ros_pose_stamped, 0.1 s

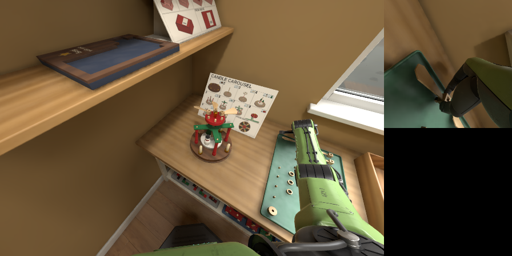R 522 -677 37, -27 -40 -87, 82 -57 0, 7, tips 15 30 124, 16 60 125, 6 44 69, -10 41 61. Base. Camera 129 -8 642, 68 -6 -73, -9 -100 0
pose: {position: {x: 0.5221, y: -0.6775, z: 0.0370}, orientation: {x: 0.857, y: 0.450, z: -0.221, w: 0.117}}
gripper: {position: 0.0065}
thumb: {thumb_x: 0.0149, thumb_y: 0.0304, thumb_z: 0.1242}
index: {index_x: 0.0161, index_y: 0.0597, index_z: 0.1252}
middle: {middle_x: 0.0059, middle_y: 0.0441, middle_z: 0.0692}
ring: {ring_x: -0.0096, ring_y: 0.0413, ring_z: 0.0611}
base: {forward: 0.0000, left: 0.0000, turn_left: 0.000}

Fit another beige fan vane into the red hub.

pose: {position: {x: 0.5242, y: -0.6735, z: 0.0756}, orientation: {x: 0.869, y: 0.429, z: -0.222, w: 0.108}}
gripper: {position: 0.0000}
thumb: {thumb_x: 0.0152, thumb_y: 0.0353, thumb_z: 0.1232}
index: {index_x: 0.0166, index_y: 0.0558, index_z: 0.1246}
middle: {middle_x: 0.0058, middle_y: 0.0440, middle_z: 0.0698}
